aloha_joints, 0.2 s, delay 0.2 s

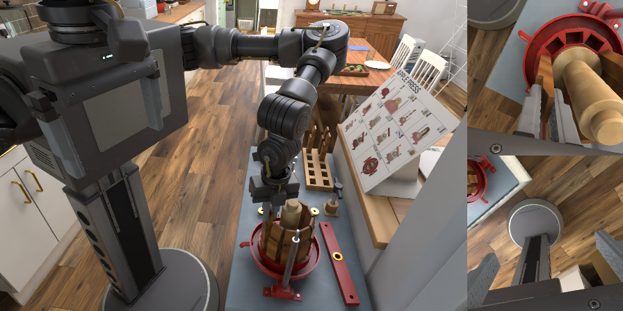R joints 143 31 -89 125 -84 53 -172, 341 -183 1316, 0 0 -100, 0 -100 0, 110. L joints 98 14 -111 114 -70 0 140, 444 107 965, 0 0 -100, 74 67 0, 11. Torso joints 801. Base. Camera 607 -345 1502, -42 68 -60, 85 53 1
[1.719, 0.252, -1.932, 1.982, -1.217, 0.005, 2.444, 0.10, 2.498, 0.535, -1.557, 2.189, -1.467, 0.929, -2.998, 1.00, 0.801, 0.000, 0.000, 0.000]

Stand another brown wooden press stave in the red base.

[1.696, 0.249, -1.943, 1.969, -1.211, -0.018, 2.435, 0.00, 2.498, 0.535, -1.557, 2.190, -1.467, 0.929, -2.998, 1.00, 0.801, 0.000, 0.000, 0.000]
